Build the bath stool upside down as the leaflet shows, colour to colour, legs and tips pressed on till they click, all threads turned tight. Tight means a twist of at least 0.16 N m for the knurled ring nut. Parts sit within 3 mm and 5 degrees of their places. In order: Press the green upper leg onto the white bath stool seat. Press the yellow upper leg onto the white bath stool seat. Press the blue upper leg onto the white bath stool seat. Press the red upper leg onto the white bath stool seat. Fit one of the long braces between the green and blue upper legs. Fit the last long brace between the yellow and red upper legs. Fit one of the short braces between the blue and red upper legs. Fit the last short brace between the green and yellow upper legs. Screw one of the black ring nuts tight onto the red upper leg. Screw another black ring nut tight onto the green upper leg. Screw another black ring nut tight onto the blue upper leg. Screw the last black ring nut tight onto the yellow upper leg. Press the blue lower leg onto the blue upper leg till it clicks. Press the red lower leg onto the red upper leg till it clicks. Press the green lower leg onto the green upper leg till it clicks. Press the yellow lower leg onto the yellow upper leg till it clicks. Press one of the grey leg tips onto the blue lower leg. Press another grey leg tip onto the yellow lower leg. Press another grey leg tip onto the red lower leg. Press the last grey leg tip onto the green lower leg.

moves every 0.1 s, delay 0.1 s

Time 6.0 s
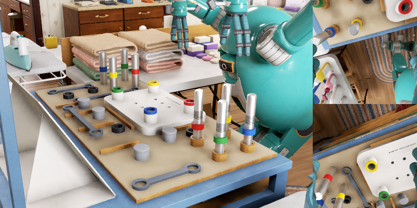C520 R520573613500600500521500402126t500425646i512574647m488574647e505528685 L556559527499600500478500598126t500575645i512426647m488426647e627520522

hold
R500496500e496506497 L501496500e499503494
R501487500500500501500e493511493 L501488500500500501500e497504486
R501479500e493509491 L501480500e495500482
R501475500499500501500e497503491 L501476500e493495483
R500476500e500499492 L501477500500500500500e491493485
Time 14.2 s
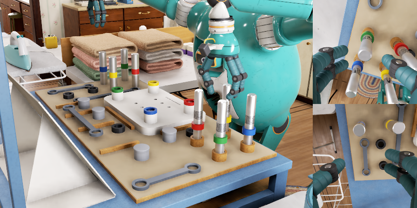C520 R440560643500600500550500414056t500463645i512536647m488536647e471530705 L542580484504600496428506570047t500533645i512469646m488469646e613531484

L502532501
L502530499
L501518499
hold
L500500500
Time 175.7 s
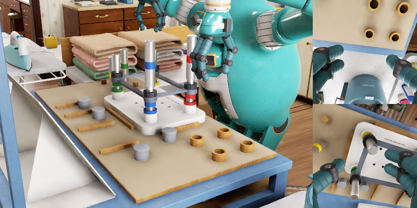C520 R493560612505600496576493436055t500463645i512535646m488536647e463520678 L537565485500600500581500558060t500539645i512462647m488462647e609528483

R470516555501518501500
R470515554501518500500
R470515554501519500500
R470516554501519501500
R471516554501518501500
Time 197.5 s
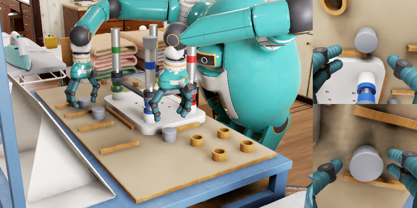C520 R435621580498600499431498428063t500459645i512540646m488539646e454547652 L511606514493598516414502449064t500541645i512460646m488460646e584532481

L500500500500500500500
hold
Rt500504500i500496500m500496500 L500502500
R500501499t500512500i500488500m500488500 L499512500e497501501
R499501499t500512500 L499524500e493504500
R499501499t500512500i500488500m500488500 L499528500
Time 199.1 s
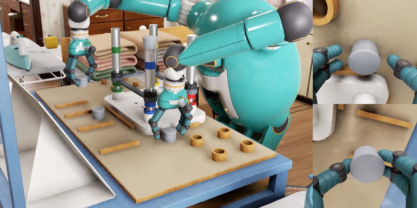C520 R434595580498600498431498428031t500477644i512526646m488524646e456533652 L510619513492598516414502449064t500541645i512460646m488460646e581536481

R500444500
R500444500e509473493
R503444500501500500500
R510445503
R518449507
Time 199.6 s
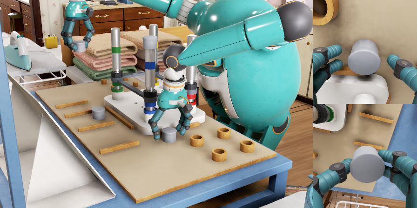C520 R435567580499600498431498428030t500477644i512526646m488524646e460522650 L510619513492598516414502449064t500541645i512460646m488460646e581536481

R530455513
R541465517e509479520
R550477520
R555488522
R557494523500501500500
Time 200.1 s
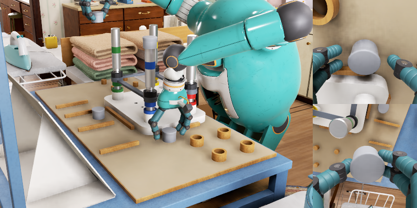C520 R453545587498600498431498428030t500477644i512526646m488524646e464512658 L510619513492598516414502449064t500541645i512460646m488460646e581535481

R558497524e508490524
R559497524e510488521
R557498522e510489516
R550500520e509490511
R541503516
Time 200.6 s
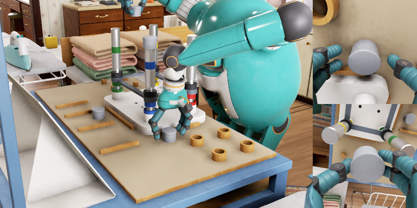C520 R487543601497600498430497428030t500477644i512526646m488524646e469505672 L510619513492598516414502449064t500541645i512460646m488460646e581536481

R526511510
R512519504501500499500
R503514501
hold
hold
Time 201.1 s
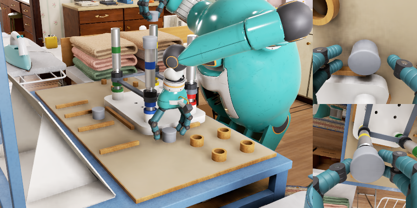C520 R497548605498600499430498428030t500477644i512526646m488524646e469505673 L510619513493598516414502449064t500541645i512460646m488460646e581536481

hold
R501506499498501499500 L500501500t500492500i500508500m500508500
R503512498496501499500 Lt500488500i500512500m500512500
R502514499 Lt500488500i500512500m500512500
R501515499 Lt500488500i500512500m500512500
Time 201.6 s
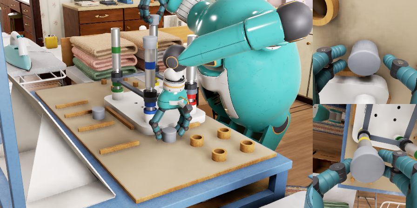C520 R498552604499600495430496429030t500477644i512526646m488524646e469507674 L510619513492598516414502449044t500531645i512470646m488470646e581536481

R500516500 Lt500496499i500503499m500503499
R500516500 L500498500t500483495i500513497m500513497
R500517500t500535481i500467486 L500485500t500470486i500523492m500523492
R500520500t500536481i500468488 L499469500t500462479i500531487m500531487
R500518500 L498454500t500464480m500530488
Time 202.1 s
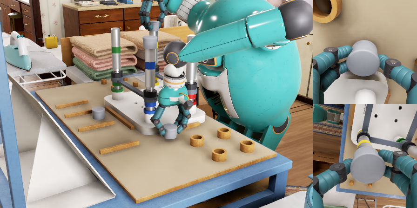C520 R498558604498600494430495429030t500478643i512526645m488524645e467509675 L511612514492598516414501449031t500523644i512475646m488476646e582533481

R500514500 L499445500t500464480i500532487m500531487
R499506500e501499499 L499440500t500464481
R499498500 L500440503
R500497500 L503440509
L506440515e505478508
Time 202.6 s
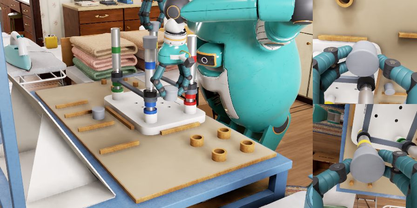C520 R498557604499600495430496429030t500477644i512525646m488524645e468508675 L511581515492599515414501449030t500523644i512476646m488476646e587524484

L509442521e503477509
L512446527501500500500e501480509
L515450534e500481509
R500498500 L518456540e498481510
L520460545e497479512
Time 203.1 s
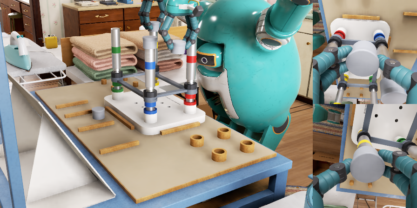C520 R498557604499600495430496429030t500477644i512526646m488524646e468508675 L518555529492598516414501449030t500523644i512476646m488476646e588515488

L521466547e496479513
L520474544
L516485536
L510502522
L504515510
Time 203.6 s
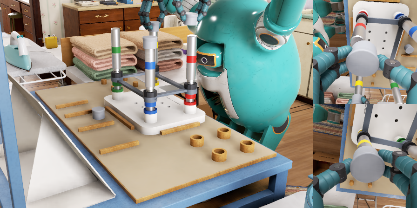C520 R498557604499600495430496429030t500477644i512526646m488524646e468508675 L528541551492599515414501449030t500523644i512476646m488476646e586505494

L501514503
L500505500501501500500
hold
L500500500
Rt500529486i500475491m500477492 L500501500500500499500
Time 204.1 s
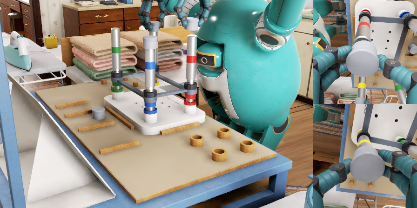C520 R498557604499600495430496429030t500477644i512526646m488524646e468508675 L528546553493598516414502450030t500523644i512476646m488476646e586505493

R500499500t500510497i500491498m500492498 L501506500497500496500
Rt500499500i500501500m500501500 L502511501494500494500
R500500500t500498500i500502500m500502500 L502513501495500496500
R500500500500500500500t500498500i500503500m500503500 L501513501498500498500
Rt500497500i500504500m500504500 L501514500
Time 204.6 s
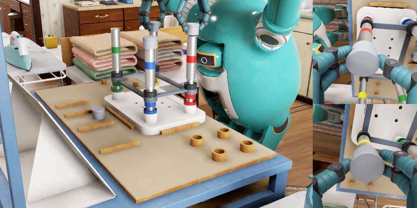C520 R498557604499600495430496429036t500474644i512528646m488527646e468508675 L529550553499599510414504449030t500523644i512476646m488476646e582505495

R500498500t500486500i500512500m500512500 L500515500
R500487500t500485501m500512500 L500514500e500502499
R500475499t500489501i500508500 L500515500e501501499
R497467496500498499500 L501517500
R490465490500495497500 L500519500
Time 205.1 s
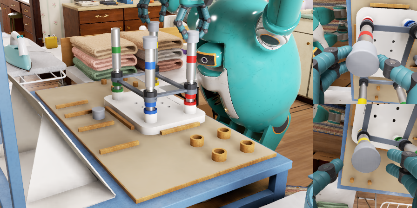C520 R498549604499600495430496429062t500460645i512539647m488539646e469506675 L529556553499599510414504449030t500523644i512476646m488476645e582505494

R478475478499493496500 L500517500
R466489466499492496500m500501501 L500515500
R459502457499492496500e491508466 L500507500
R455510453499492496500e491511463 L500499500
R455512453498492496500e492513461 L500498500
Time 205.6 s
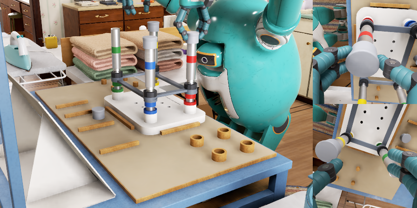C520 R482542588508600494440500420064t500459645i512540647m488541647e467508663 L529556553499599510414505449030t500522643i512475646m488476645e582506494

R456513454498492497500
R457517455497493497500
R459523457497493497500 L500498500
R465530464497492497500
R471538470497492496500
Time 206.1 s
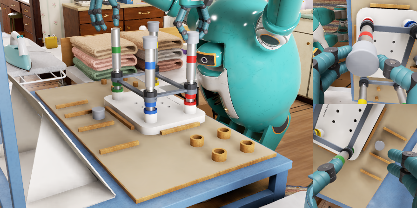C520 R460551564517598493452502412064t500459645i512540647m488540647e464517640 L529556553499600510414505449030t500523644i512475646m488476646e581505494

R480544479497493497500e496525480
R487547487497493498500e494523490
R493547494498494498500e492525498
R497544497498495497500e492525502 L500499500
R500547499498495497500e492525505
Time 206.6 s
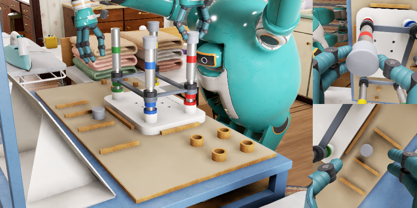C520 R452575555524597492464501407064t500459645i512540647m488540647e462530630 L529556553499600510414504449030t500523644i512476646m488476646e581506494

R500546500497495498500
R499544501497495498500
R500545501498495497500
R500540500498496497500
R500532499498497498500
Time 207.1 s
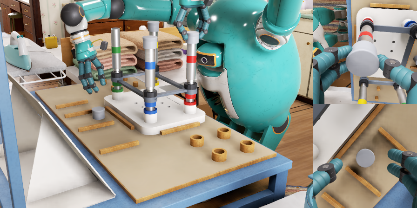C520 R452602555530595491474499403064t500459645i512540647m488540647e458547632 L529556553499599510414505449030t500523644i512476646m488476646e582506494

R500518500
R501506500500499500500
hold
hold
R498512501e500503500 Lt500471487i500524492m500524492
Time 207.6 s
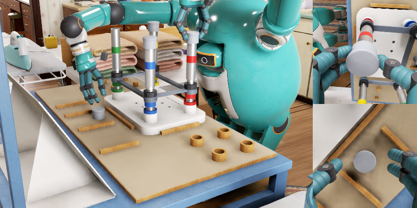C520 R452607555531595490476498403064t500459645i512540647m488540647e458550632 L529556553499599510414504449030t500523644i512476646m488476646e582506494

R496525502e500509500 L500500500t500490497i500509498m500508498
R497532502 Lt500501500i500499500m500499500
R499528500 Lt500502500i500498500m500498500
R501518500 Lt500503500i500497500m500497500
L500498500t500503500i500497500m500497500
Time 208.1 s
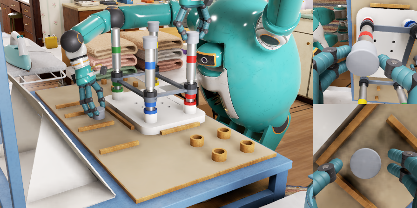C520 R451619556531595491476498403064t500459645i512540647m488540647e458556631 L529556553499599510414505449035t500525644i512473646m488473646e582506494

L500487500t500514501i500488500m500487500
L500474499t500514501i500488500m500487500
L501464492499500500500m500490500
L502461483i500496500m500496500
L504473467499500500500
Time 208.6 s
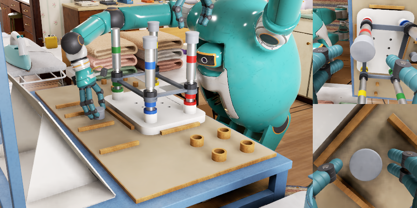C520 R451620556531595490476498403064t500459645i512540647m488540647e458557631 L529544551499600509414504449062t500540645i512461646m488461646e582504495

L506489453498500499500e522510490
L507502444497500499500e526514488
L507507442497500500500
L507509441497500500500
L507509441497500500500
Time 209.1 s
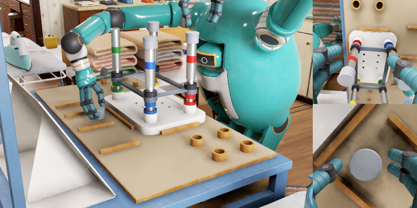C520 R451620556531595490476498403064t500459645i512540647m488540647e458556631 L533540524499600506414503449063t500540645i512460646m488460646e594509490

L507509441497500500500
L507509442497500500500
L507509445497500500500
L506509450497500500500
L504511465
